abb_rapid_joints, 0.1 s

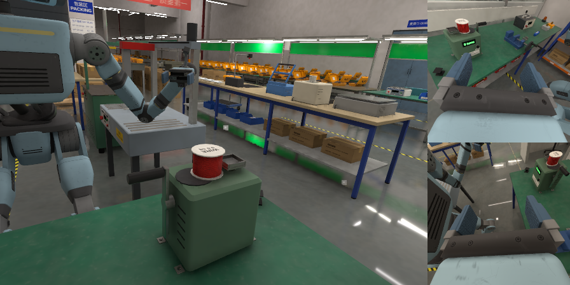R joints 39 28 -16 132 -86 75 -13, 425 -115 467, 6 96 -27, 100 -6 0, 94. L joints -18 35 55 125 113 -74 136, 370 526 373, 72 -68 -13, -69 -72 -3, 94. Torso joints 345. Camera 1312 87 473, -78 53 -33, 54 84 6
T_ROB_R: MoveAbsJ [39.3,27.8,-16.3,132.1,-85.6,74.7,-12.6], vmax, fine, tool0;
T_ROB_R: g_MoveTo 94.0;
T_ROB_L: MoveAbsJ [-18.0,34.6,55.0,125.1,113.5,-74.0,135.7], vmax, fine, tool0;
T_ROB_L: g_MoveTo 94.0;
Set_torso [344.6];

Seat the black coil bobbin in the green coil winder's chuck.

T_ROB_R: MoveAbsJ [40.3,27.7,-16.2,132.0,-85.4,74.9,-11.8], vmax, fine, tool0;
T_ROB_L: MoveAbsJ [-17.9,35.3,55.3,125.3,113.7,-73.8,136.4], vmax, fine, tool0;
Set_torso [318.8];
